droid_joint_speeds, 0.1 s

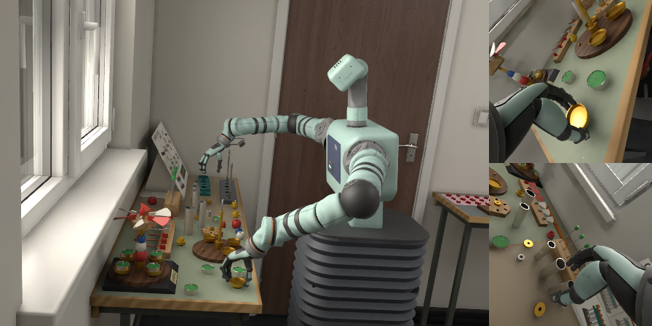R joints 33 86 -28 103 102 -58 15, 501 -384 162, 0 -1 -100, 91 43 -1, 51, tips 13 8 105, 20 71 106, 6 71 105. L joints 44 86 -72 120 45 -31 54, 415 296 22, 0 0 -100, -88 48 0, 44, tips 12 -7 105, 20 -64 105, 5 -64 105. Torso joints 240. Base. Camera 532 1634 689, -8 -97 -23, -99 6 9

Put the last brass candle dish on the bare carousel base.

[0.00, 0.00, 0.00, 0.00, 0.00, 0.00, 0.00, 0.36, 0.000, 0.000, 0.000, 0.000, 0.000, 0.000, 0.000, 0.000, 0.000, 0.00, 0.00, 0.00, 0.00, 0.00, 0.00, 0.00, 0.54, 0.000, -0.010, 0.000, 0.000, 0.014, 0.000, 0.000, 0.016, 0.000, 0.000, 0.000, 0.000, 0.00]
